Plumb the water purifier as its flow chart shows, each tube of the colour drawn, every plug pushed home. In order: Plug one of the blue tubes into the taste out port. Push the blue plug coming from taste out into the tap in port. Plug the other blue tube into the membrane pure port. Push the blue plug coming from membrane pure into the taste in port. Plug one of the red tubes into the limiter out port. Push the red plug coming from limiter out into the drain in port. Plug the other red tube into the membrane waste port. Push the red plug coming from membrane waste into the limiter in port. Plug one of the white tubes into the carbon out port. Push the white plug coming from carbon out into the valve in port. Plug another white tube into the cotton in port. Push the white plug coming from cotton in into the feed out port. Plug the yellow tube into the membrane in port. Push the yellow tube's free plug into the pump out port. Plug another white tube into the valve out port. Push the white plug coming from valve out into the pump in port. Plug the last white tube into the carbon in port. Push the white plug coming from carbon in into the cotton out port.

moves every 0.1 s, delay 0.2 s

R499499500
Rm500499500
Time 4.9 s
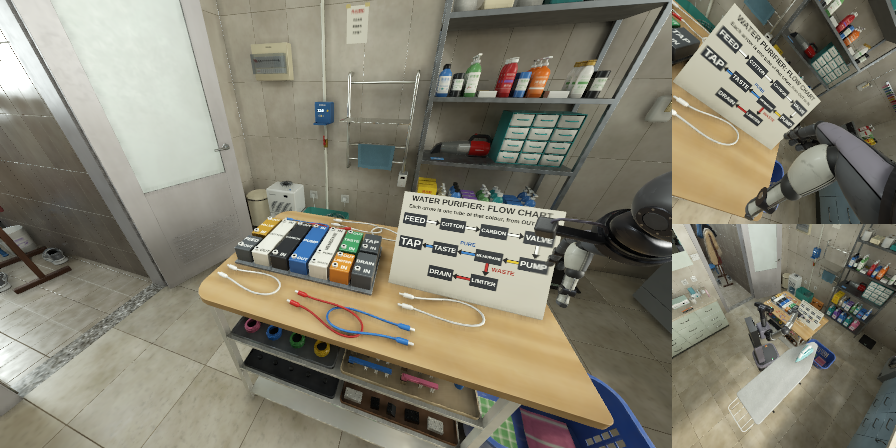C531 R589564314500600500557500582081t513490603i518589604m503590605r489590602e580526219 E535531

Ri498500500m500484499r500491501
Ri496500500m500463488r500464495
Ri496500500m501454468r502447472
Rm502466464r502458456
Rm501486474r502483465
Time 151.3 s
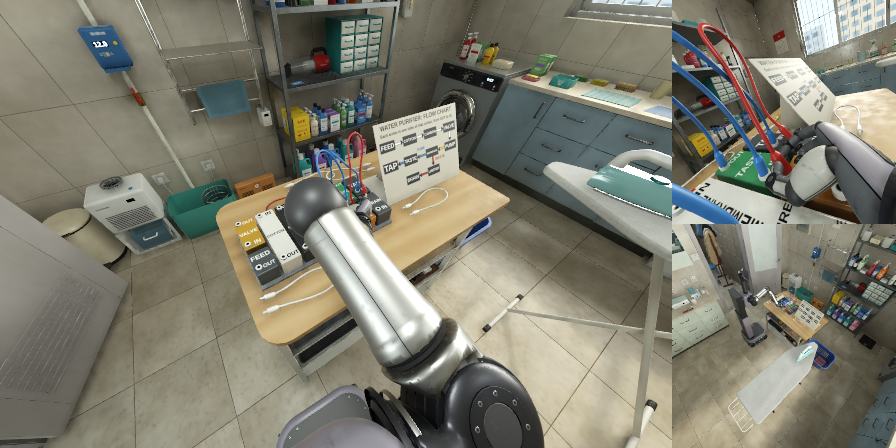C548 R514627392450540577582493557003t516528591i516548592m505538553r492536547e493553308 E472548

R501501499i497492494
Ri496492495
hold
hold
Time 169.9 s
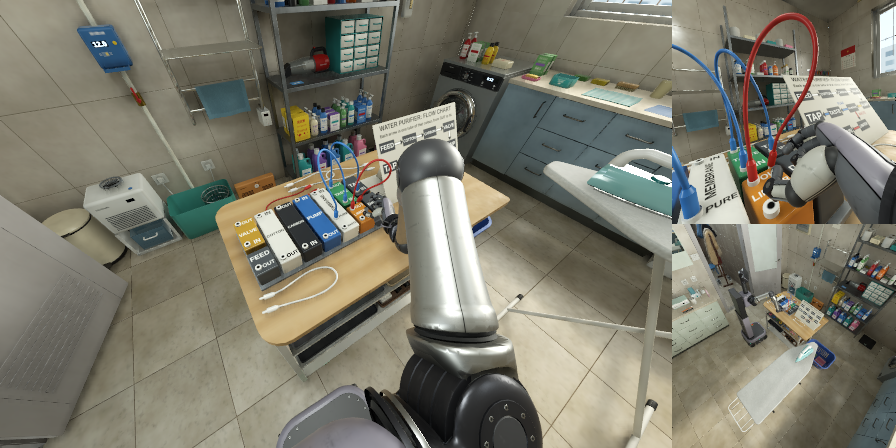C548 R525623383428544553543469584008t514525590i515554590m506537561r492534555e533546318 E472548

R514490471500500500500i500503501
R508493483i499504502
hold
hold
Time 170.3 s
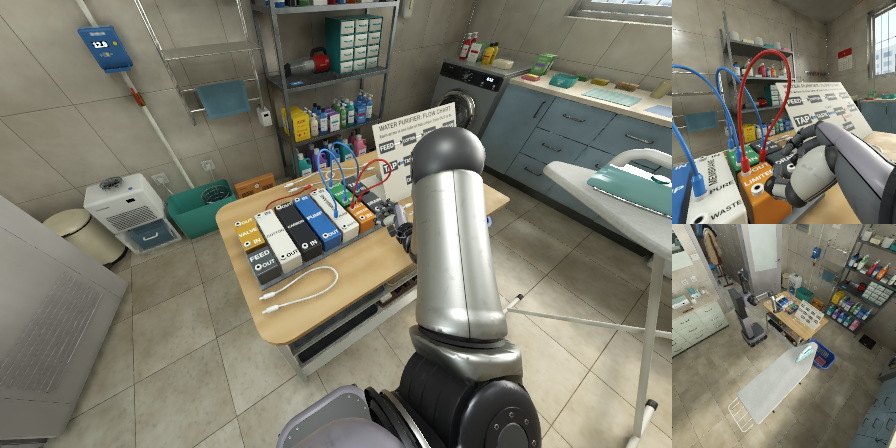C548 R531620372428544554544469584008t514525590i515554591m505537562r492534556e536540315 E472548

R499500499
R499500499
hold
hold
hold
R500500499
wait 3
B500498501
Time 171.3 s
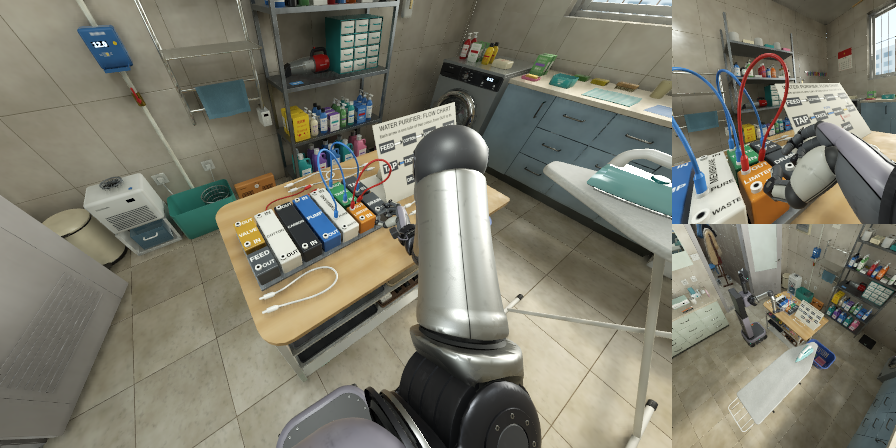C548 R532619370428544553544469584010t514524590i514555592m505537562r492534556e537540315 E472548

B500490505
B499476512
B499460520
B499451524
B499450524
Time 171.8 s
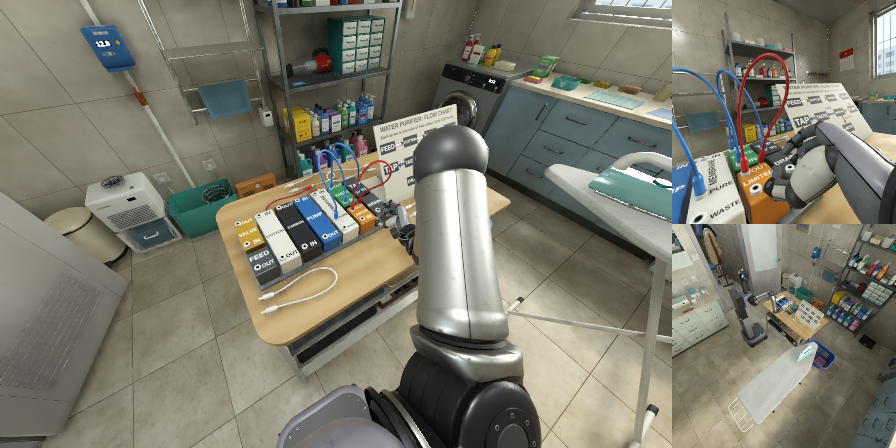C548 R533619371428544554543468584010t514524590i514555592m505537562r492534556e539540316 E472548

B498458521
B499472514
hold
hold
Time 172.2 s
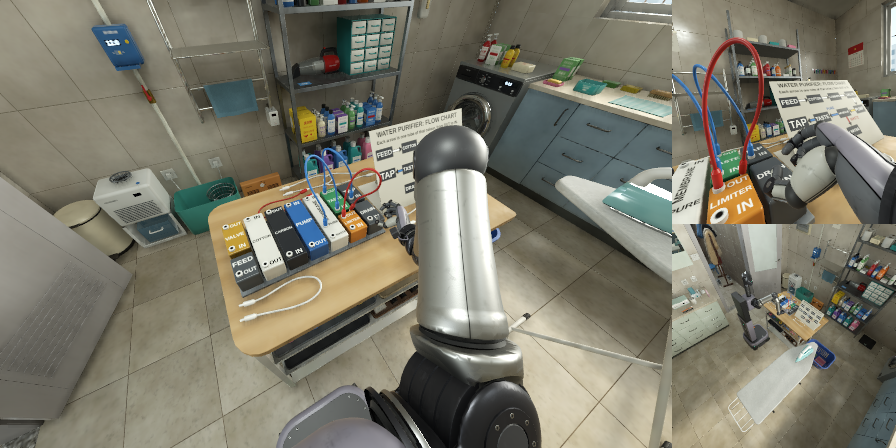C548 R532620370428544553544469584010t514524590i514555592m505537562r492534556e536540314 E472548

hold
hold
hold
hold
